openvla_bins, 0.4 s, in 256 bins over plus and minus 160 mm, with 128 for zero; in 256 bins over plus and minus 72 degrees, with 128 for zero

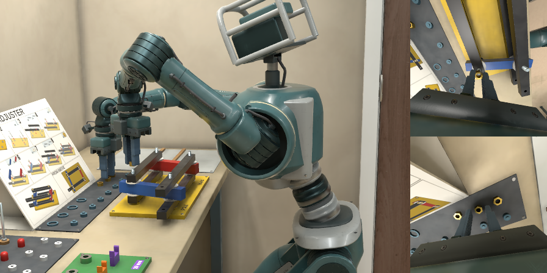R -303 115 1814, 1 98 21, 39 -20 90, 30. L -194 63 1549, 2 98 21, 74 13 -66, 16. Base. Camera 516, -2 -98 -21

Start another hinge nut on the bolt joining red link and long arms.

128 134 129 128 127 128 69 128 128 128 128 128 128 16 128 128 128
